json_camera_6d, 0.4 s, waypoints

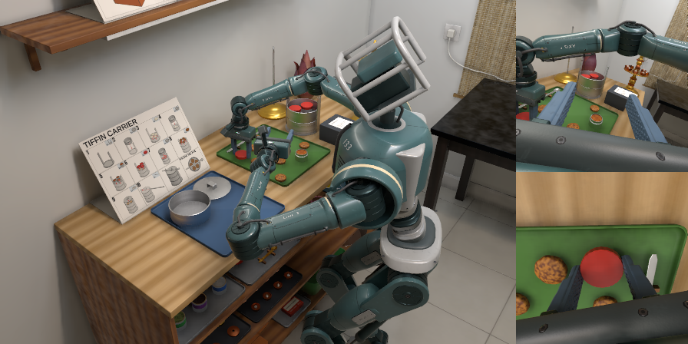R -64 -76 1902, 3 82 57, -88 -25 40, 52. L 73 -132 1590, 28 -56 78, 96 13 -25, 68. Base. Camera 1050, -3 -82 -57
{"right": {"position": [-0.064, -0.076, 1.902], "rotation": [-0.467, 0.519, -0.716, -0.884, -0.247, 0.397], "gripper": 0.052}, "left": {"position": [0.073, -0.132, 1.590], "rotation": [-0.038, -0.816, -0.576, 0.959, 0.132, -0.250], "gripper": 0.068}, "base": [0.000, 0.000, 0.000]}

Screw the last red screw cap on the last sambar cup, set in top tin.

{"right": {"position": [0.004, -0.107, 1.878], "rotation": [-0.143, 0.571, -0.809, -0.989, -0.057, 0.135], "gripper": 0.043}, "left": {"position": [0.073, -0.132, 1.590], "rotation": [-0.037, -0.816, -0.577, 0.959, 0.133, -0.249], "gripper": 0.068}, "base": [0.000, 0.000, 0.000]}
